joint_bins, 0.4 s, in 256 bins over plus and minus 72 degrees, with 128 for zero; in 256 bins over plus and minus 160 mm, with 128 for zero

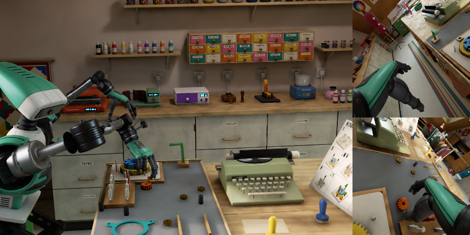R joints 126 16 -103 97 80 -102 122, 525 -23 76, 1 0 -100, 70 -72 0, 56, tips 15 11 124, 23 83 125, 6 83 125, -10 40 66, -21 39 60. L joints 113 99 -63 115 94 -88 17, 418 431 200, 0 -1 -100, -100 0 0, 96, tips 15 12 123, 21 -106 124, 4 -106 125, -13 -107 122, -28 -104 102. Torso joints 169. Base. Camera 527 -1713 701, 7 97 -23, 100 -8 -2

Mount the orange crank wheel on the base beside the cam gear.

124 128 126 130 125 131 130 150 128 128 128 128 128 128 128 128 128 128 128 128 128 128 128 128 128 128 128 128 128 128 255 128 128 128 128 128 128 128 128 128 128 128 128 128 128 128 128 128 128 128
